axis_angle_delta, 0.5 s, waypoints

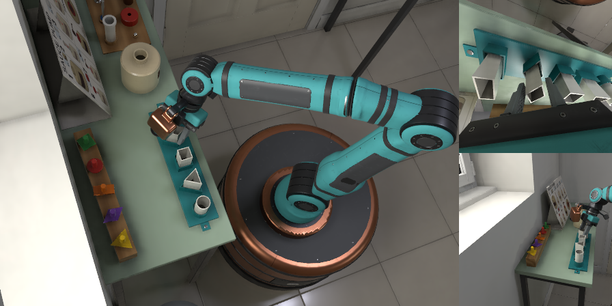R 360 -359 64, 39 7 -92, -14 99 2, 40. Camera 823 25 1401, -37 -17 -91, -70 69 16

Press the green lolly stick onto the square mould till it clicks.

position: 1.0 -0.7 5.5; rotation: -0.83 -0.03 -0.56 0.9
